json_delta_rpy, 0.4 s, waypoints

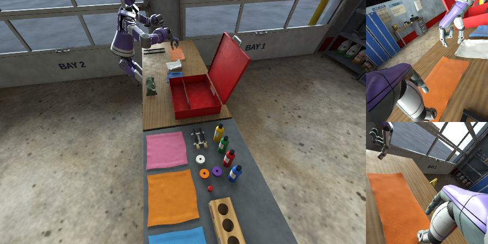R 468 -180 988, 3 3 -100, 83 55 5, 23, tips 15 20 124, 15 73 125, 6 43 74, -10 40 66. L 417 65 990, -6 -18 -98, -82 56 -5, 22, tips 15 -21 124, 15 -73 125, 6 -43 75, -10 -41 66. Base. Camera 262 -1851 1734, 10 64 -76, 98 -18 -2

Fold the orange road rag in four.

{"right": {"position": {"x": 12.6, "y": 2.7, "z": 13.9}, "rotation": {"roll": -2.0, "pitch": 2.0, "yaw": 6.3}, "grip": 0.26, "thumb": {"thumb_x": 0.1, "thumb_y": -1.4, "thumb_z": 0.0}, "index": {"index_x": 0.0, "index_y": 0.9, "index_z": 0.0}, "middle": {"middle_x": -0.1, "middle_y": 0.0, "middle_z": -0.4}, "ring": {"ring_x": -0.1, "ring_y": 0.2, "ring_z": -0.3}}, "left": {"position": {"x": 0.2, "y": -6.0, "z": 12.1}, "rotation": {"roll": 5.5, "pitch": -0.4, "yaw": -5.4}, "grip": 0.25, "thumb": {"thumb_x": 0.1, "thumb_y": 1.4, "thumb_z": 0.0}, "index": {"index_x": 0.0, "index_y": -0.6, "index_z": 0.0}, "middle": {"middle_x": -0.1, "middle_y": 0.1, "middle_z": 0.0}, "ring": {"ring_x": 0.0, "ring_y": -0.1, "ring_z": -0.2}}, "base": {"forward": 0.0, "left": 0.1, "turn_left": 0.0}}
